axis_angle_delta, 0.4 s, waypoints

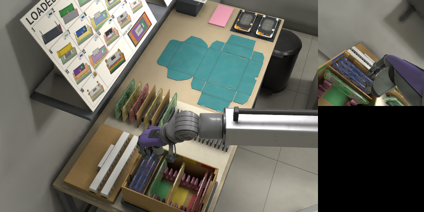R 741 474 157, -1 -1 -100, 94 33 -2, 15, tips 16 32 122, 23 62 122, 7 63 122, -8 30 74, -18 31 66. Base. Camera 292 946 1205, 42 -48 -77, -76 -65 0

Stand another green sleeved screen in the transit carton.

position: 6.7 -13.2 -1.3; rotation: 0.72 -0.69 0.02 0.5; thumb: -0.1 0.0 0.0; index: 0.0 0.0 0.1; middle: 0.0 0.0 0.0; ring: 0.0 0.1 0.4; little: 0.0 0.2 0.4
base: 0.0 0.0 0.0
